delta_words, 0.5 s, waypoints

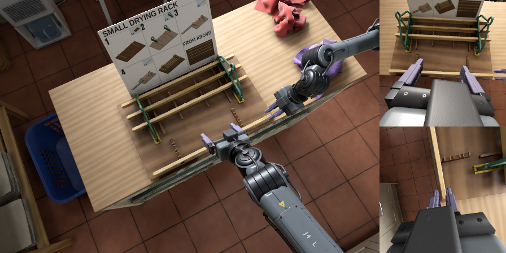R 313 914 310, -38 91 -19, -45 0 89, 18. L 95 790 200, -30 76 58, 93 9 36, 94. Base. Camera 1880, 0 96 27, 100 0 0

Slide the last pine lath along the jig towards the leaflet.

R left 7 down 45 near 4 L right 0 B500500500
